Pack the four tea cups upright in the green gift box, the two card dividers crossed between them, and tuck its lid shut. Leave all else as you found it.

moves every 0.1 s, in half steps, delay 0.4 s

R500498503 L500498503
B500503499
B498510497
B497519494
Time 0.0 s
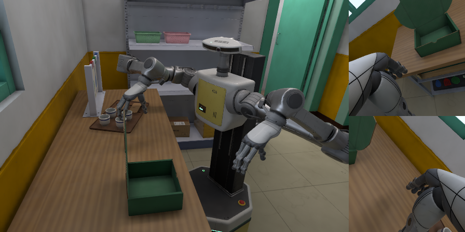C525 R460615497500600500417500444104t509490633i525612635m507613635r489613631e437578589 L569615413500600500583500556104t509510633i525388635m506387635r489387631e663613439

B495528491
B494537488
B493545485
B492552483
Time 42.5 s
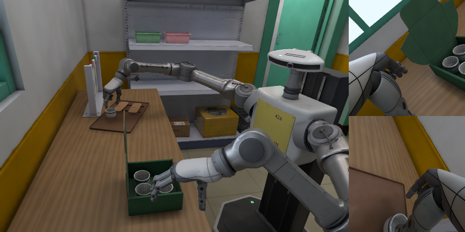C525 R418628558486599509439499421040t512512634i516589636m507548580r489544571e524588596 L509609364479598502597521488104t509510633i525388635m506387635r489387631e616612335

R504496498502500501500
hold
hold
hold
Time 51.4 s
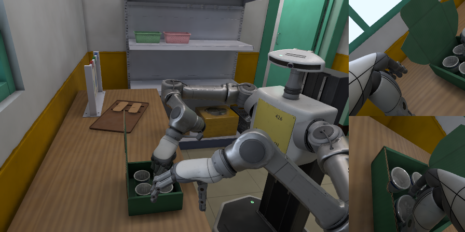C525 R496643425485598508451500413036t513514634i516583635m507549567r488546560e503596532 L510609364479598502597521488104t509510633i525388635m506387635r489387631e616612335

R494428521497514498500
R481432546494524498500t500499500i500504500m500499505r500498504
R470442573492532497500t500501500m500499506r501497507
R463456593491536495500m500500506r501498508
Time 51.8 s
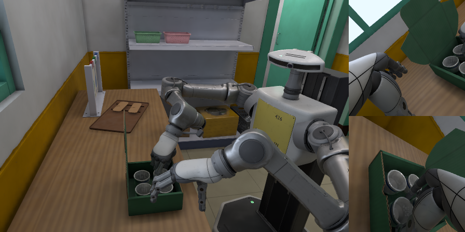C525 R495637425485599508451500413038t512512634i517585635m507549567r488546560e503593532 L509610364479598502597521488104t509510633i525388635m506387635r489387631e616612335

R458470602491534495500t500502500m500500507r500499506
R458480605494530495500m500500506r500500504e514490590
R459486608495528496500m500499505r500500503
R459492608495526496500m500499503
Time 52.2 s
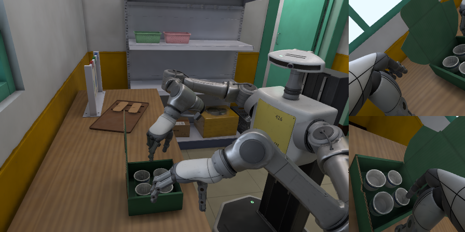C525 R491624437489599506435497424041t512511634i517589635m507548572r489544565e504586540 L510610364479598502597521488104t509510633i525388635m506387635r489387631e615612335

R457498606495526496500
R457500606497524498500m500500501
R460502606497522498500e535500578
R460506606497520498500e541494578
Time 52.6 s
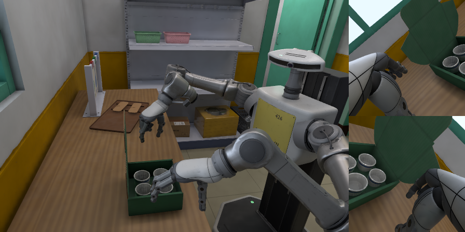C525 R482620459493600502419495441039t512512634i517589635m507547579r489544571e507584560 L510609364479598502597521488104t509510633i525388635m506387635r489387631e616612335

R460508606498520499500
R458508605498518499500
R460510603498518499500
R460512606498518499500
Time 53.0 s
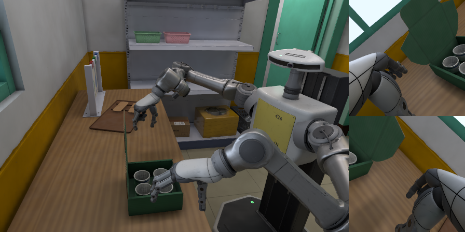C525 R473621482495600499410495457039t512512634i517589635m507547580r489544571e514584579 L509610364479598502597521488104t509510633i525388635m506387635r489387631e616612335

R460512606498516499500
R460510603498516499500
R461512602498516499500
R461514604500514500500e538488532
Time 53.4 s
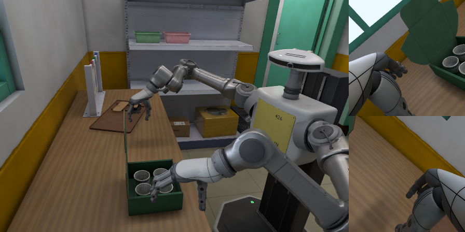C525 R463623505496600498405496470039t512513634i517589635m507547580r489544571e524584595 L509609364479598502597521488104t509510633i525388635m506387635r489387631e616612335

R461514604500514500500e533488526
R461512602500514500500
R461514602500514500500
R461512604500512500500
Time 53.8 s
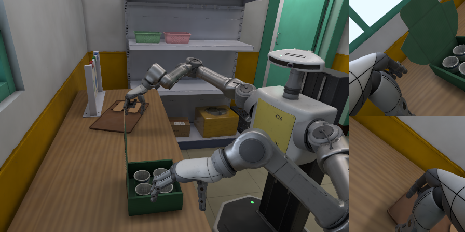C525 R454626528498600497402497481039t512513634i517589635m507547580r489544571e534583606 L509609364479598502597521488104t509510633i525388635m506387635r489387631e616612335

R461512604501512498500
R461512602503512500500
R461512602502512501500
R463510603502512501500
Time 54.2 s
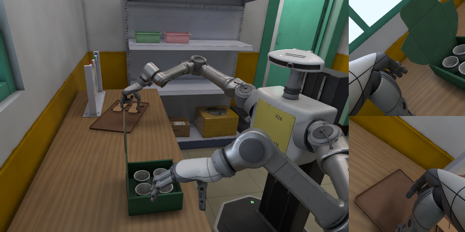C525 R445629551498600497400498491039t512513634i517589635m507547580r489544571e541581611 L509609364479598502597521488104t509510633i525388635m506387635r489387631e616612335

R463510603503512500500
R461510602503512500500
R459510600503512500500e478510486
R461510599504512501500
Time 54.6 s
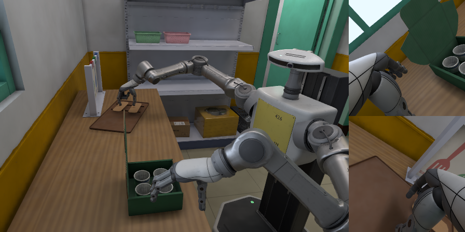C525 R436633574499600497400499500039t512513634i517589635m507547580r489544571e544582613 L509609364479598502597521488104t509510633i525388635m506387635r489387631e616612335

R464508591504514501500
R474510569503514500500
R484512540503512500500
R494506518502508501500
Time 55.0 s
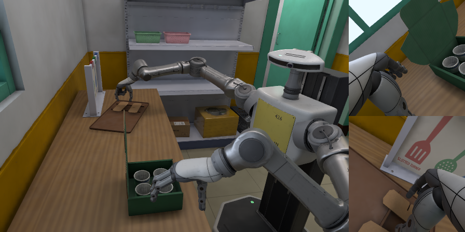C525 R428635597500600498400500508039t512513634i517589635m507547580r489544571e542584612 L509609364479598502597521488104t509510633i525388635m506387635r489387631e616612335

R500500503
hold
hold
hold
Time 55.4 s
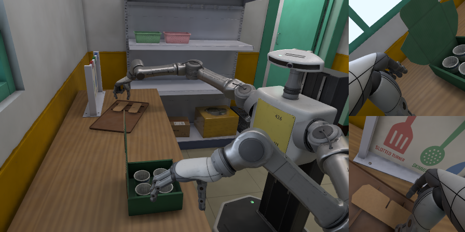C525 R422638610500600500402501517039t512513634i517589635m507547580r489544571e536587609 L509609364479598502597521488104t509510633i525388635m506387635r489387631e616612335

hold
R502496497
R504496495
R504496495
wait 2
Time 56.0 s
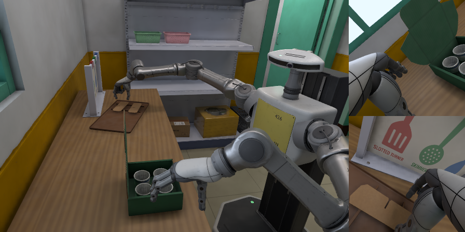C525 R422638610500600500402500518039t512513634i517589635m507547580r489544571e536588609 L509609364479598502597521488104t509510633i525388635m506387635r489387631e616612335

hold
Rt500499500i500502500
Rt499493501i500509501
Rt498485500i500517500
Rt497482499i500518499
Rt498484498i500513498
Ri500508499
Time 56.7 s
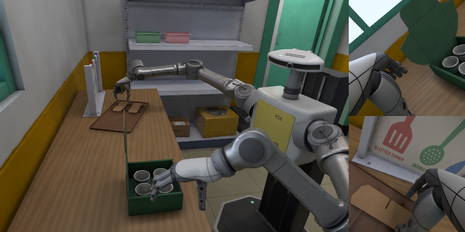C525 R422638609500600500402500518039t512512634i517589635m507547580r489544571e537587609 L509609364479598502597521488104t509510633i525388635m506387635r489387631e615612335

hold
hold
R504500498t500503501i500499501
R504506498t501507501i500497501
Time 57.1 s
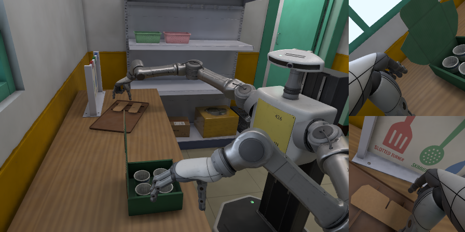C525 R422638609500600500402500518067t509495634i516609635m507547580r489544571e537587609 L509609364479598502597521488104t509510633i525388635m506387635r489387631e615612335

R501510498t502510501i500494501
R501514498t502511500i500491501
R503518500t502510500i500489500
R503520500t502510497i500490499
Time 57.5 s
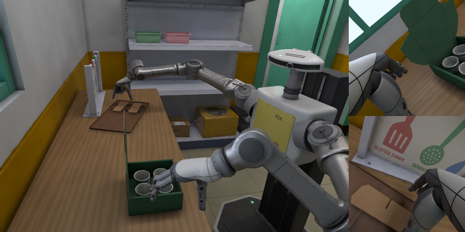C525 R422638609500600500402500518073t509490633i516611635m507547580r489544571e537587609 L509609364479598502597521488104t509510633i525388635m506387635r489387631e615612335

R501520498t502510494i500490496
R502516497t501505496i500493496
R504512498t501503497i500495496
R503508500t500502500i500497500
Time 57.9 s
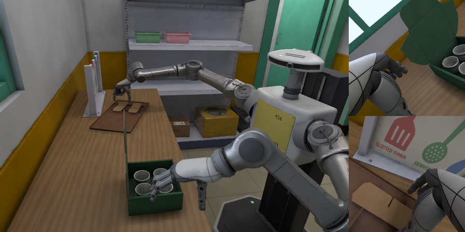C525 R422642609500600500402500518055t511503634i516601636m507547580r489544571e537589609 L509609364479598502597521488104t509510633i525388635m506387635r489387631e615612335

R501508498t500507499i500494500m500500498r500500498
R501510498t500501500i500499500m500500499r500500501
R503508500t500503500i500497499m500500499r500500499
R503504500t499503500i500497499m500500497r500500497
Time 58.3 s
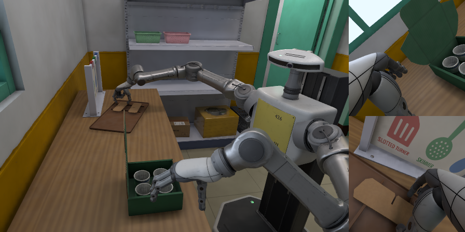C525 R422646609500600500402500518040t513512629i517590632m507547580r489544571e536590609 L509609364479598502597521488104t509510633i525388635m506387635r489387631e615612335

Rt500504499i500496499r500500497
Rt500504499i501495499m500500497r500500497
Rt500505499i501495499m500500497r500500497
Rt500505499m500500497
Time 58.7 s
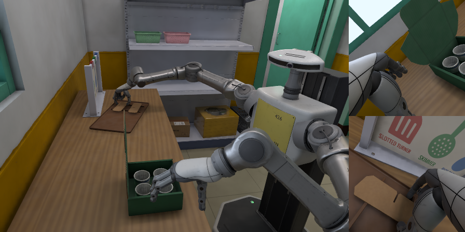C525 R422649609500600500402500518035t513516629i517587631m507547579r489544571e536591609 L509609364479598502597521488104t509510633i525388635m506387635r489387631e615612335

Rt500506499i500495499m500500497r500500497
R503502500t500508499i500492499m500500497r500501497
R503504500t500509499m500500497
R503504500t500509498i501491498m500500497r500501497
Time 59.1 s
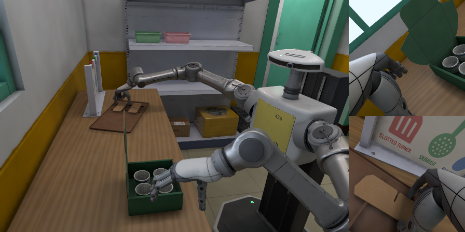C525 R422649609500600500402500518033t514517629i517585631m507547576r489544567e536591609 L509609364479598502597521488104t509510633i525388635m506387635r489387631e615612335

Rt500509498m500500497r500501498
Rt500509498m500501498
Rt500509499m500501498r500501499
Rt500509499r500501499
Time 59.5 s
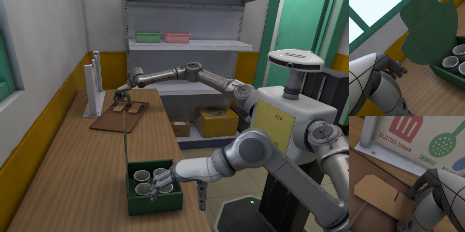C525 R422650609500600500402500518032t514517628i517585630m507547572r489545563e536591609 L509609364479598502597521488104t509510633i525388635m506387635r489387631e615612335

R503500500t500509499
R503494500t500509499
R503486500t500509499
R503472500t500509498i500491497
R504460498t500508498
R502458497t500508498
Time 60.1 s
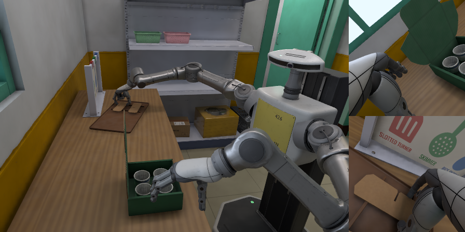C525 R422650609500600500402500518033t514517627i517584630m507548568r489546560e536592609 L509609364479598502597521488104t509510633i525388635m506387635r489387631e615612335

R501468498t500509498
R503482500t500509498
R503492500t500509497i501494498
Rt500509497i501493498
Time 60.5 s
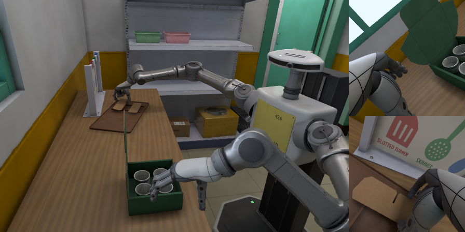C525 R422644609500600500402500518030t514519627i516582628m507548568r489546560e537590610 L509609364479598502597521488104t509510633i525388635m506387635r489387631e615612335

Rt500509497
Rt500509498i501492498
Rt500509498 Lr500502500
Rt500509498 Lr499521500
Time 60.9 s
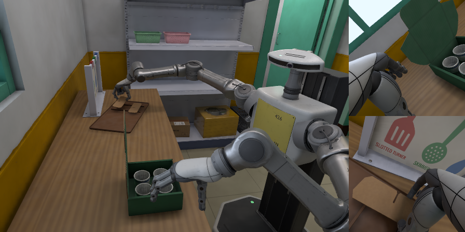C525 R422641609500600500402500518030t514519626i516582628m507548568r489546560e537589609 L509609364479598502597521488104t509510633i525388635m506387635r489387631e615612335

Rt500510498 Li501500500r499555485
Rt500510498i501493498 Lr500564458
Rt500510498 Lr501546444
Rt500510498 Lr502517456
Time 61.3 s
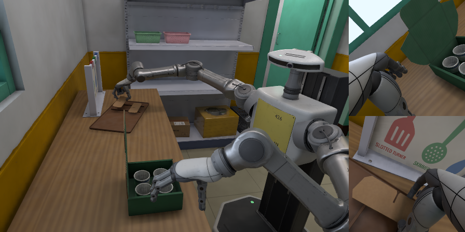C525 R422641609500600500402500518030t514518626i517582627m507548568r489546560e537589609 L509609364479598502597521488104t509510633i525388635m506387635r489387631e615612335

Rt500510497
Rt500510497 Lr501500493
R502494497t500510498 L502498501t501496501i500502501m500502500
R505488487501496506500t500510498 L499498512502498497500t501493501i500506501m500505500
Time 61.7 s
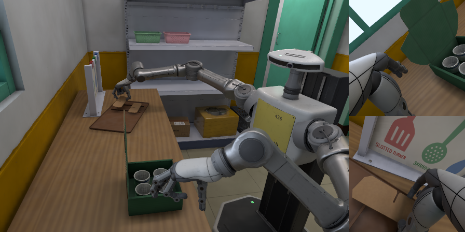C525 R422641609500600500402500518030t514518625i517582627m507548568r489546560e537589609 L509609364479598502597521488104t509510633i526388635m506387635r488456584e616612335

R508480473501492511500t500510498i501491498 L493496528502496494500t502490501i500509501m500509500
R518476448499486517500t500510498 L486494553505494491500t502490500i500509500m500510500
R523478422500482520500t500510498 L481492576506492489500t502491500i500503498m500511500
R527482407498480522500t500510498e531480519 L478492590506492489500t502491500m500511500
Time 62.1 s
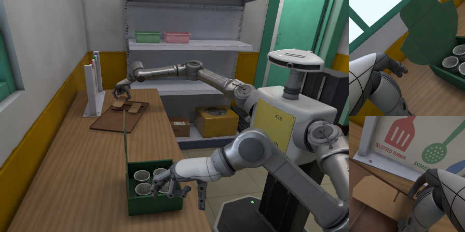C525 R422641609499600500402499518031t514519625i517583627m507548568r489546560e537589609 L509609365480598502597520488104t509508634i526389635m506388635r490457572e615612335

R531486399498478522500t500510498 L474490594505492491500t502490500i500502498m500511500
R532488398500478520500t500510498 L474490594505492491500t502490500i500506500m500511500
R533492399500480520500t500510498 L476490595505492491500t502490500i500509500m500511500
R535492398497482520500t500510498 L476490595505492491500t502491500i500511500m500511500
